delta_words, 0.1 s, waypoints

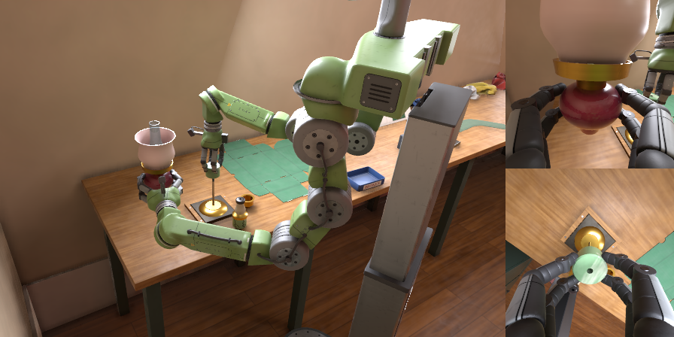R -105 772 1280, 0 100 0, 23 0 97, 32, tips 19 -23 145, 18 25 146, -18 23 145, -18 -23 145. L -257 709 1080, -33 -1 95, 95 0 33, 71, tips 19 45 147, 18 -43 146, -18 -41 147, -18 43 147. Base. Camera 972, 3 52 86, 100 -5 0

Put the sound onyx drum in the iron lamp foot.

R right 2 down 4 near 2 tipaway 0 close 15t499520492i501469487m501472489r501528488 L up 1 tipaway 0 close 14t499479497i510535492m510533492r510464491 B500500500
